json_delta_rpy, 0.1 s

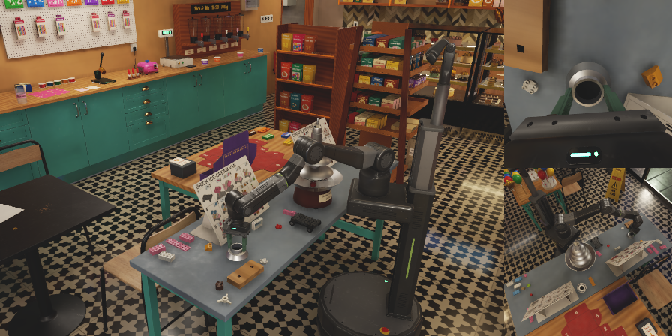R 598 500 41, 0 0 -100, 100 -9 0, 57. Base. Camera 94 1937 1093, 27 -87 -41, -96 -29 0

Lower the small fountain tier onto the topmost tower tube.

{"arm": {"position": {"x": -3.0, "y": -6.8, "z": 15.3}, "grip": 0.43}}
